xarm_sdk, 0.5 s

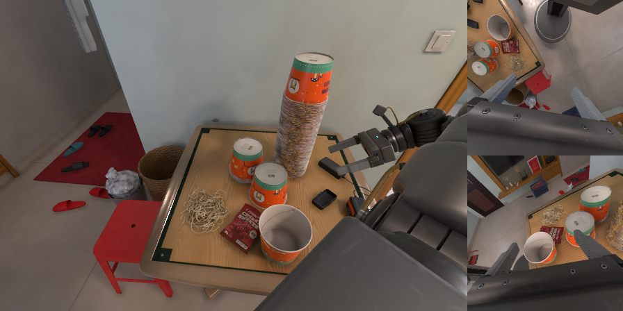R 276 -557 341, 59 60 -54, 61 -77 -20, 110. L 386 -27 693, 0 0 -100, 0 100 0, 110. Camera 115 -54 744, 58 -47 -66, -63 -78 0
right.set_servo_cartesian([276.3, -557.2, 340.7, -159.9, -54.9, 21.7])
right.set_gripper_position(847)
left.set_servo_cartesian([385.8, -27.5, 692.6, 180.0, 0.0, -180.0])
left.set_gripper_position(850)

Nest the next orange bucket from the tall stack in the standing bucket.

right.set_servo_cartesian([313.1, -616.0, 379.7, -143.6, -51.6, -12.6])
left.set_servo_cartesian([385.9, -27.3, 692.7, 180.0, 0.0, -179.9])
